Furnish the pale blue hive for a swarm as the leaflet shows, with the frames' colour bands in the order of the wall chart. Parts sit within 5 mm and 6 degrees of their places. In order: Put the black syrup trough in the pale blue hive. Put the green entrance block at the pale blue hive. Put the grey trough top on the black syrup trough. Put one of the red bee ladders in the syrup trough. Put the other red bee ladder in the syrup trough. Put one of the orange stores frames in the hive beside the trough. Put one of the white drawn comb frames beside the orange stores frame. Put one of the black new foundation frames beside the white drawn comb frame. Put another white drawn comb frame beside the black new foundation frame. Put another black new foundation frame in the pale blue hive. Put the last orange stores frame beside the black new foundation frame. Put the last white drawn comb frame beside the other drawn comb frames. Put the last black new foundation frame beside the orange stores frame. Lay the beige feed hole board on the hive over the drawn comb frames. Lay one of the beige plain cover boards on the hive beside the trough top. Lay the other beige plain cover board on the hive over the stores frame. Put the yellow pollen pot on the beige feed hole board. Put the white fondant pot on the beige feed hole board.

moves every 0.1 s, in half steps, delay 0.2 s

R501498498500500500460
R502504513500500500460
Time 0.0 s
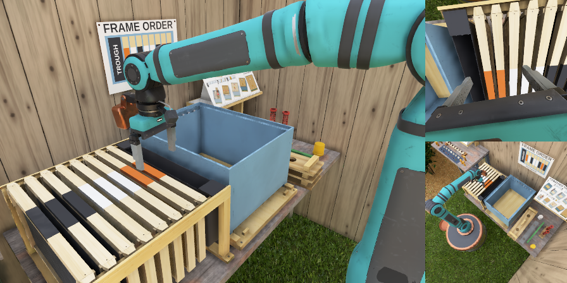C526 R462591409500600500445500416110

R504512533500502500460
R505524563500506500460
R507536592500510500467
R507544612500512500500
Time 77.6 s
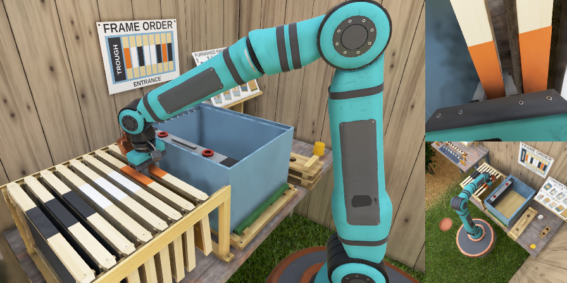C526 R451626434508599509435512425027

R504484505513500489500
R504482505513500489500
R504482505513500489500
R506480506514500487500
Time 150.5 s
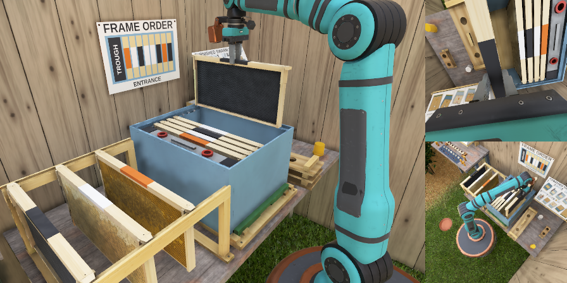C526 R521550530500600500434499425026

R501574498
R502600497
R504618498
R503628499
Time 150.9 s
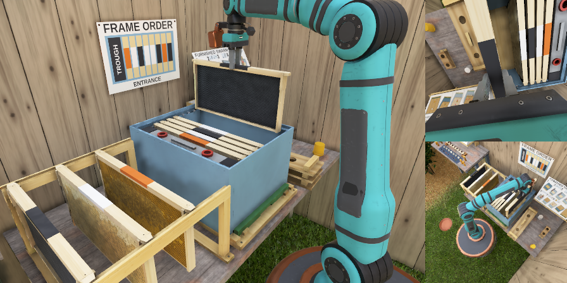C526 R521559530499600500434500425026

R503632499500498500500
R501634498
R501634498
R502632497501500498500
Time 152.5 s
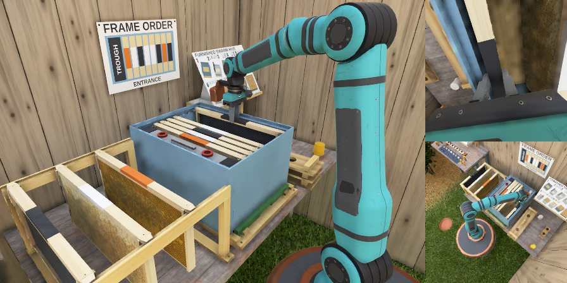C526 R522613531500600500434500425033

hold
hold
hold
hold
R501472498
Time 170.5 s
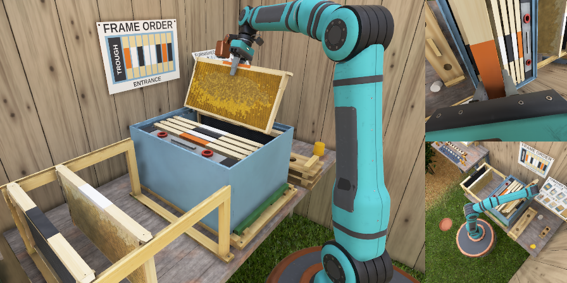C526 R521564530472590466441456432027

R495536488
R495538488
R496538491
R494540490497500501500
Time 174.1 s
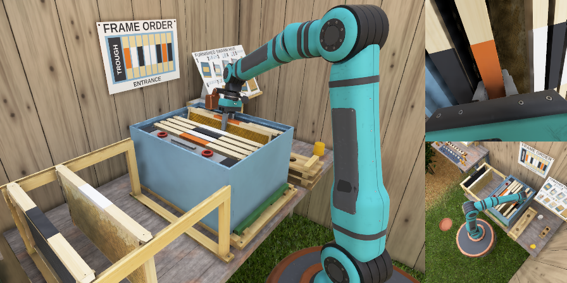C526 R513619520484596478437473427027

R499498497504500498500
R501496498504500498500
R503494499505500496500
R503494499508500493500
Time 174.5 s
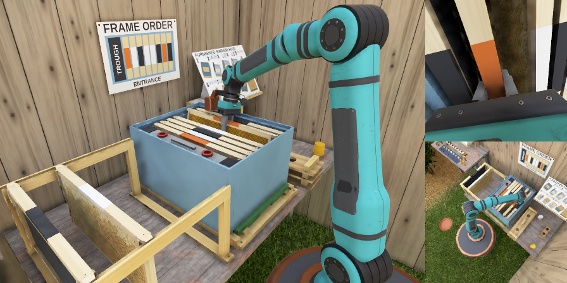C526 R512621519486597480436476427027

R503494502509500492500
R503496502512500491500
R503496502512500491500
R503496502513500489500
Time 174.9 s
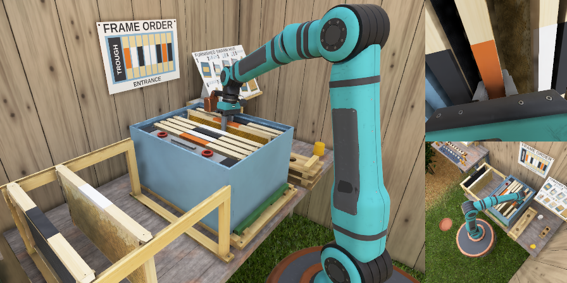C526 R513621520490598485435482426027

R503496502513500489500
R503496502513500489500
R503494502509500492500
R503494499508500493500
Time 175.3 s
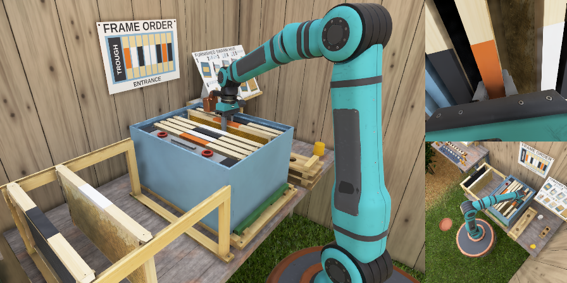C526 R514621521496600493434492425027

R503504499508500493510
R501504498
hold
hold
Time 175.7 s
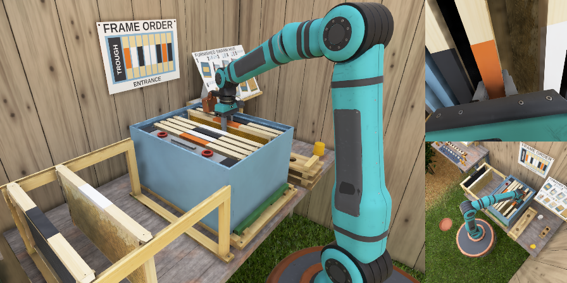C526 R514621521501600498434499425037

hold
R501490498
R501482498
R501468498
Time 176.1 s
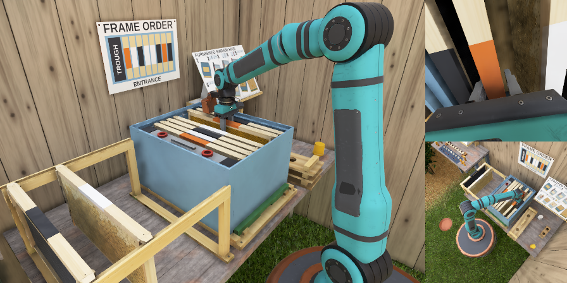C526 R514622521501600499434500425037

R501458498502500501500
R499454497
R499454497502500504500
R499464497
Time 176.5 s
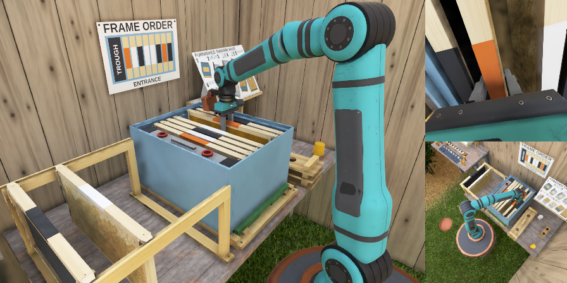C526 R514618521501600499434500425037

R501476498
R501486498
hold
hold
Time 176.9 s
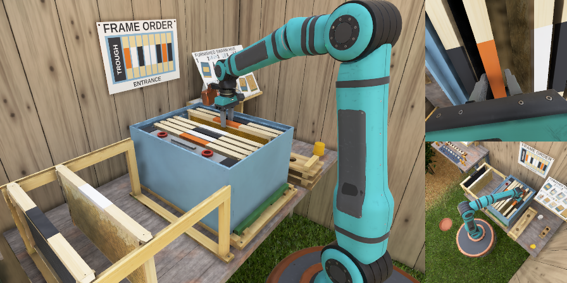C526 R514613521500600500434500425037

hold
R501498498500500500479
hold
R500498496
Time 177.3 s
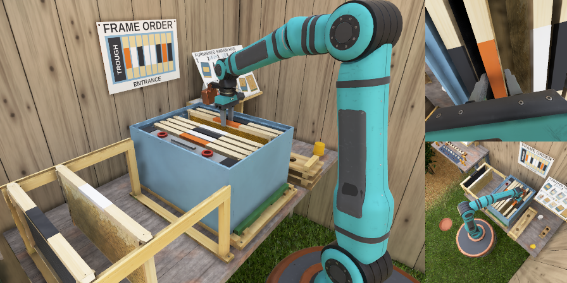C526 R514613521500600500434500425027

hold
hold
R503496499
R505496503
R509496508503502499500
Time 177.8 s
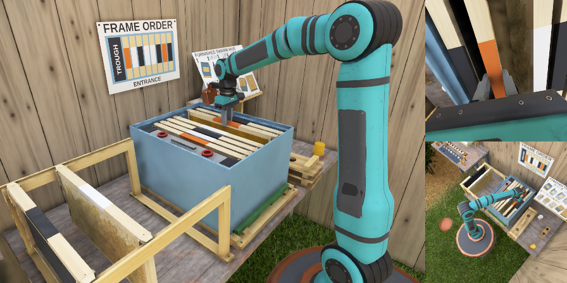C526 R514613521500600500434500425027

R512494511
R514494512
R514494512
R512494511500500500500
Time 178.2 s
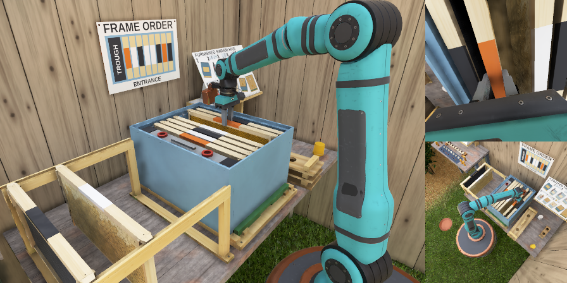C526 R515613522500600500434500425027

R510494510
R509494508
hold
R503486499
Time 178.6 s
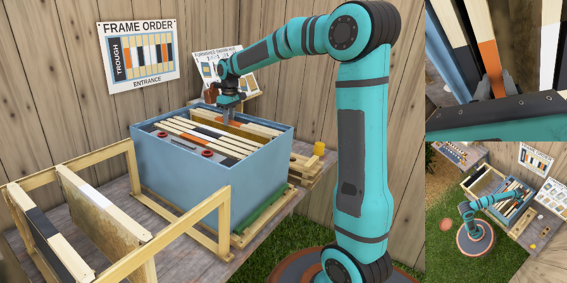C526 R516614524500600500433500426027

R501488498
R501494498
R499496497
R499498497
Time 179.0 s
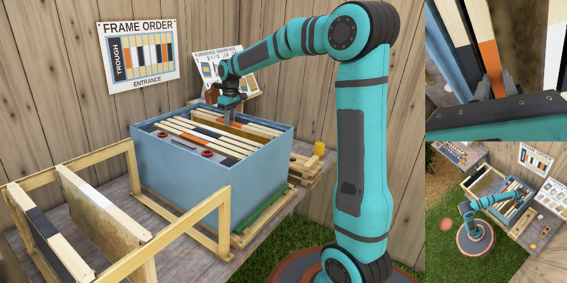C526 R517614525500600500434500425027

R499498497
R499500495
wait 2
R497502494
hold
R497502494500500500510
R499502495500500500506
hold
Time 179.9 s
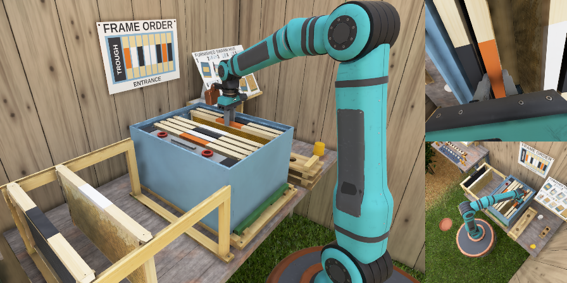C526 R517614525500600500434500425027

hold
hold
hold
hold
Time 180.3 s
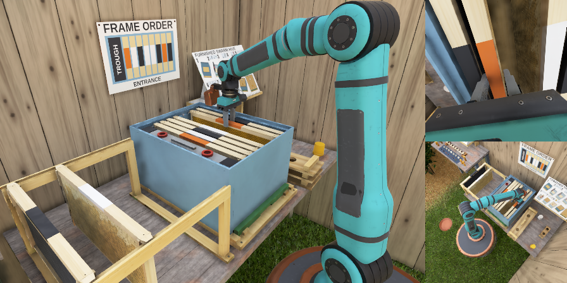C526 R516615524500600500434500425033

hold
hold
R501498498
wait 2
R501470498
R501442498
R499408495
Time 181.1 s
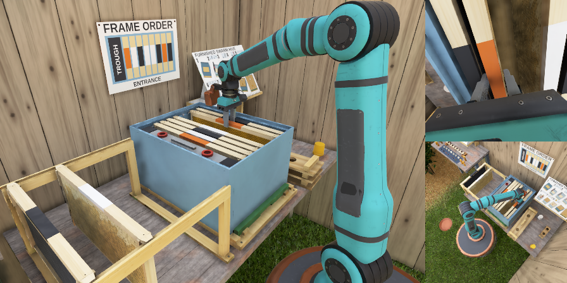C526 R517615524500600500434500425033

R492396486
R470408460
R448430431500500500503
R425458401
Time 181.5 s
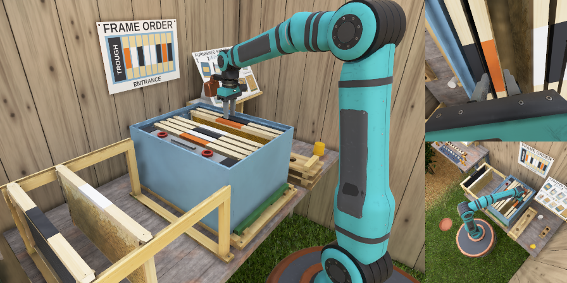C526 R515601523500600500434500425033

R414476388
R410488379
R407494377
R407496377
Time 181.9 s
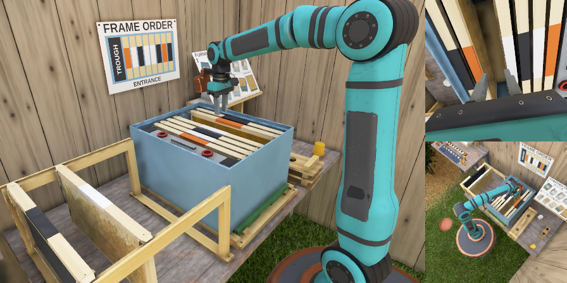C526 R503596508500600500434500425036

R405498376
R407502377
R405502376
R407502377
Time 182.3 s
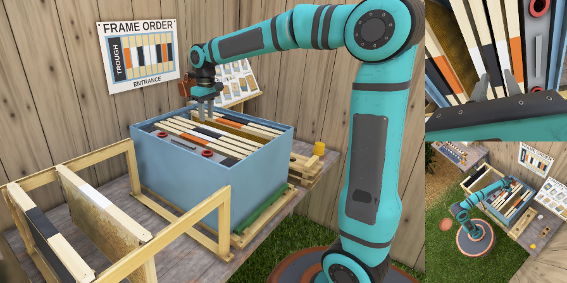C526 R489596489500600501434501425036

R408500375
R407502377
R407502377
R405502376
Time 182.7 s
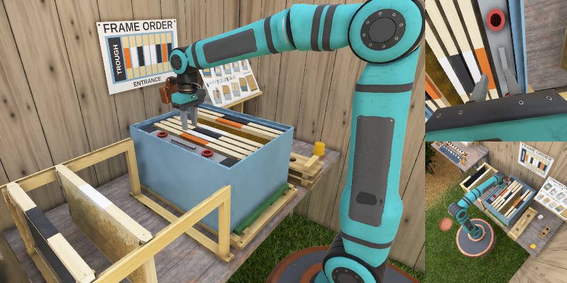C526 R475596470500600501434501425036

R407502377
R407502377
R407502377
R407502377
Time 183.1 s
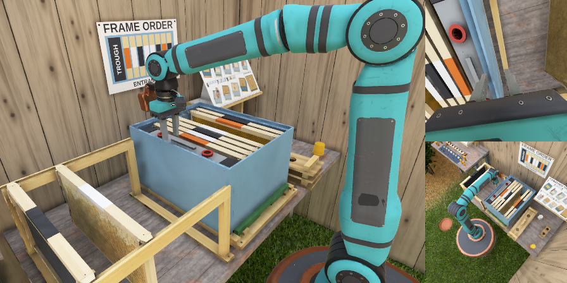C526 R460597452500600501434501425036

R405504376
R407504377
R406504379
R406504379
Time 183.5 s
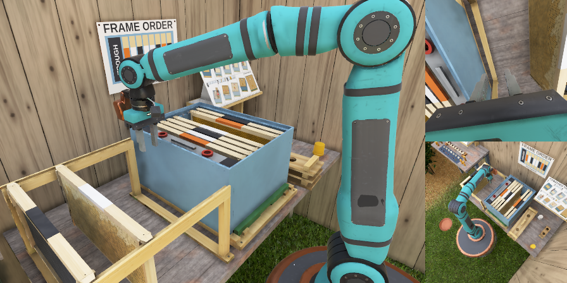C526 R446598433500600501434501425036

R406508379
R406510379
R411516382
R423522398
